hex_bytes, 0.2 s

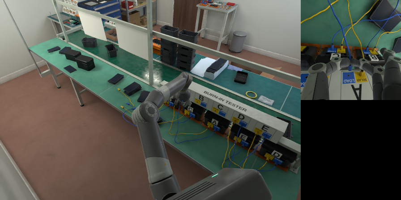R 196 931 977, 5 95 30, -82 -14 56, 0, tips 0 -14 158, 30 94 177, 0 7 161, -30 94 176. Base. Camera 1868, -2 68 74, 100 3 0

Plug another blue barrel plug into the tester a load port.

7457EA8007F785C7F6FFF800800800800800800800800800800800800800800800
